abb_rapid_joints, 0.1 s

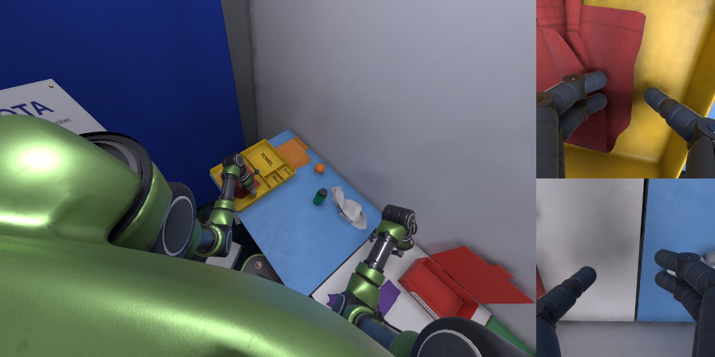R joints 11 -2 104 -41 -106 -89, 417 -359 122, 0 0 -100, 38 92 0, 55, tips 0 -37 145, 12 35 146, -12 36 146. L joints 21 1 89 30 -110 47, 450 305 50, 15 4 -99, -41 -91 -10, 35, tips 0 26 145, 12 -26 147, -12 -25 147. Torso joints 725. Base. Camera 93 28 933, 45 21 -87, 42 -91 0
T_ROB_R: MoveAbsJ [11.3,-1.8,103.9,-41.1,-106.2,-89.2], vmax, fine, tool0;
T_ROB_R: g_MoveTo 54.8;
T_ROB_R: Set_thumb [0.0,-36.7,145.2];
T_ROB_R: Set_index [11.5,34.9,146.2];
T_ROB_R: Set_middle [-11.5,35.5,146.5];
T_ROB_L: MoveAbsJ [21.1,1.4,89.1,29.7,-110.1,47.3], vmax, fine, tool0;
T_ROB_L: g_MoveTo 34.9;
T_ROB_L: Set_thumb [0.0,26.3,145.3];
T_ROB_L: Set_index [11.5,-26.0,146.9];
T_ROB_L: Set_middle [-11.5,-25.3,146.8];
Set_torso [724.7];
Set_base [0.0,0.0,0.0];

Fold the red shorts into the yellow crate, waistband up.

T_ROB_R: g_MoveTo 55.3;
T_ROB_R: Set_thumb [0.0,-37.3,145.2];
T_ROB_R: Set_index [11.5,35.3,146.2];
T_ROB_R: Set_middle [-11.5,35.9,146.5];
T_ROB_L: MoveAbsJ [20.5,4.3,83.1,29.7,-110.2,49.2], vmax, fine, tool0;
T_ROB_L: g_MoveTo 35.0;
T_ROB_L: Set_thumb [0.0,26.6,145.3];
T_ROB_L: Set_index [11.5,-26.2,146.8];
T_ROB_L: Set_middle [-11.5,-25.0,146.1];
Set_base [-0.1,0.0,0.0];
